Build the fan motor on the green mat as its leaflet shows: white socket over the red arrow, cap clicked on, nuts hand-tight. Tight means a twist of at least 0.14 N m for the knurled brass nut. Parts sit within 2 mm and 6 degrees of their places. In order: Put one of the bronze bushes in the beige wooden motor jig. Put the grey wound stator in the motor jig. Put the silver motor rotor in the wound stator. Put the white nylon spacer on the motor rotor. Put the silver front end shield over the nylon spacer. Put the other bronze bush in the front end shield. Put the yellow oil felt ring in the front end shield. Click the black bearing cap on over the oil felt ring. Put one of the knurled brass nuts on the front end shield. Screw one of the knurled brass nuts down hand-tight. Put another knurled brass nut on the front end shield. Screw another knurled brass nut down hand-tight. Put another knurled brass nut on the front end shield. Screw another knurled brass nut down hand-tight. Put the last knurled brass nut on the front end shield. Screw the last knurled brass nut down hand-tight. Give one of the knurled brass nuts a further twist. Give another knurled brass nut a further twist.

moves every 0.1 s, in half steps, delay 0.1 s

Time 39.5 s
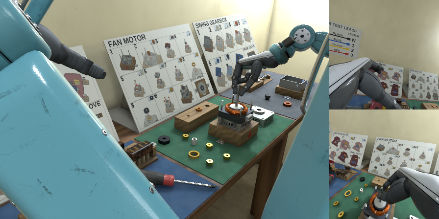C526 R556588460462582457425500566000t516539624i516556625m506545563e656554430 L468530342533550580589513456096t515512623i521394624m504394625e522562280

hold
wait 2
R500500500t502505498i501495498
Rt499500500i500499500
R500498500t500499500i500501500
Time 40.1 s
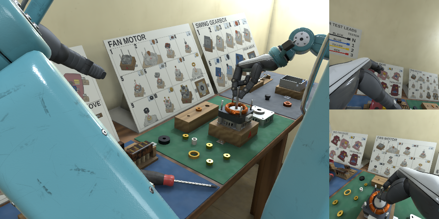C526 R556589460462582457425500566000t516538624i517557625m506545563e656555430 L468530342533550580589513456096t515512623i521394624m504394625e522562280

Rt500499500i500502500
Rt501498500i500502500
Rt500498500i499503500
Rt500494500i499505500m500499504
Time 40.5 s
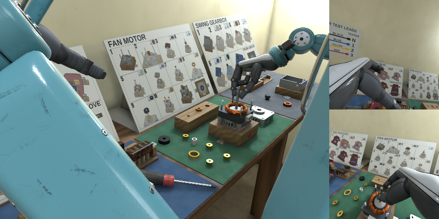C526 R556589460462582457425500566001t516536625i517559626m506545563e656555430 L468530342533550580589513456096t515512623i521394624m504394625e522562280

Ri499504500
Rm500499508
Rm500500505
Rm500501504
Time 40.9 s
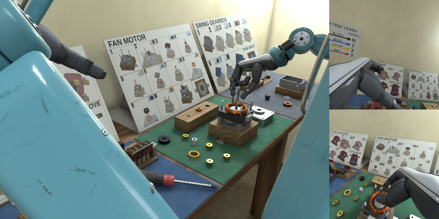C526 R556589460462582457425500566008t515531625i516564626m507543570e656554430 L468530342533550580589513456096t515512623i521394624m504394625e522562280

Rm500500502
Rm500500502
Rm500500502
Rm500500502
R493490496500506500500t500496500i500503500
R482470488500516500500
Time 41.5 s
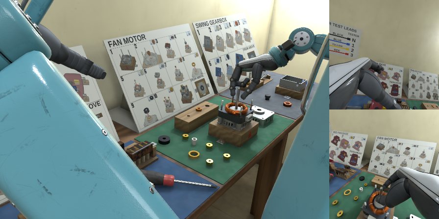C526 R556588459462582458426500567009t515530625i515564626m507544574e656555429 L468530342533550580589513456096t515512623i521394624m504394625e522562280

R459468471500526500500
R430486453500536500500t500499500
R414516444500544500500
R417548448500548500500
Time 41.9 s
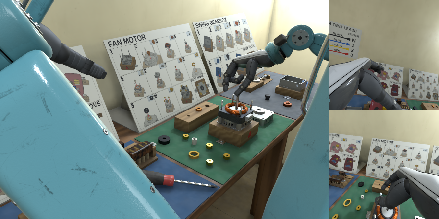C526 R543585451452582468445500583013t515527625i516566626m507544574e645564419 L468530342533550580589513456096t515512623i521394624m504394625e522562280

R434574458500548500500e422542392
R454588471500544500500e451522423
R472588480500536500500e472510455
R483578489503528499500e481504476
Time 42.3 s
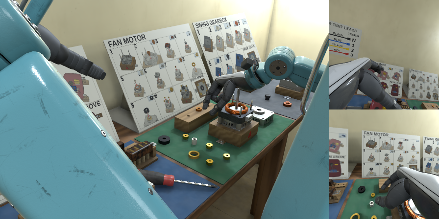C526 R532600446445582482471501596013t515527625i516566626m507544574e633570402 L468530342533550580589513456096t515512623i521394624m504394625e522562280

R492560493503522499500e486502488
R495542497500514500500e489500494
R498526499500508500500e493500496
R500512500e496500498
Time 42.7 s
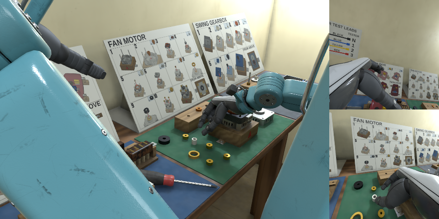C526 R530612445443582491485500599013t515527625i516566626m507544574e630570400 L468530342533550580589513456096t515512623i521394624m504394625e522562280

hold
hold
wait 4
R490512497e494500511
R482526495e489498521
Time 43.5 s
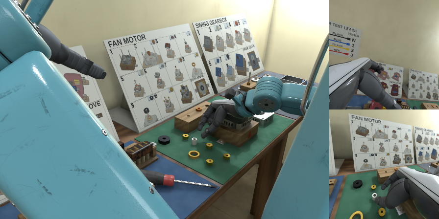C526 R529614444443582491485500599013t515527625i516566626m507544574e630570401 L468530342533550580589513456096t515512623i521394624m504394625e522562280

R481528497e485498519
R485524499e485498515
R487518500e487498511
R491514500e492498511
